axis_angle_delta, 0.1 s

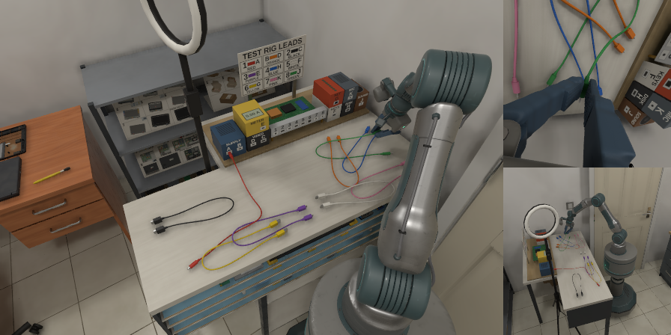R 502 -416 97, 37 -4 -93, 93 -5 37, 8. Base. Camera -100 351 873, 63 -27 -73, -45 -89 -6

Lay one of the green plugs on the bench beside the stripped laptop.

position: 0.7 3.8 3.0; rotation: 0.03 0.02 1.00 18.0; gripper: 0.6
